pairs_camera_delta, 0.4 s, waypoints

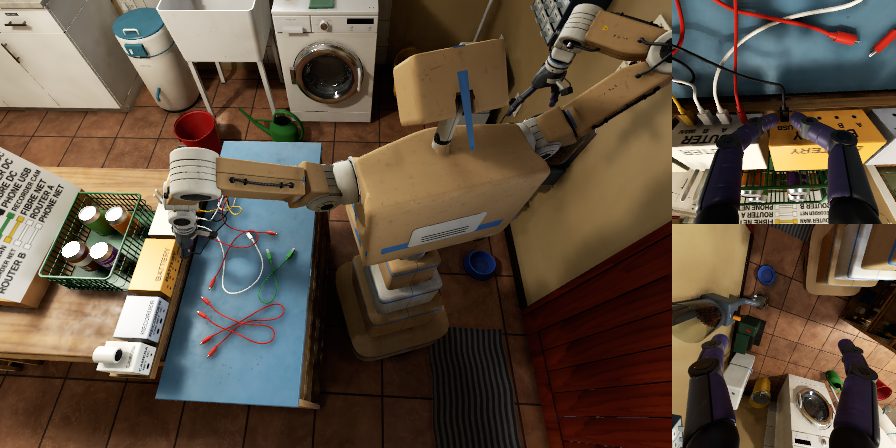R 618 -368 1102, 3 48 88, -97 23 -9, 126, tips 0 -74 146, 0 74 147. L -461 72 1093, -28 45 85, -5 87 -48, 12, tips 0 15 145, 0 -14 146. Base. Camera 1077, -3 -48 -88

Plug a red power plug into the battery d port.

R: position x=+1 y=+0 z=+0 rotation rx=+0.0 ry=-0.1 rz=+0.0 | L: position x=+27 y=-10 z=-20 rotation rx=+0.4 ry=+0.1 rz=+0.0 grip=+9 thumb thumb_x=+0 thumb_y=+4 thumb_z=+1 index index_x=+0 index_y=-5 index_z=+0 | base forward=+0 left=+0 turn_left=+0.0
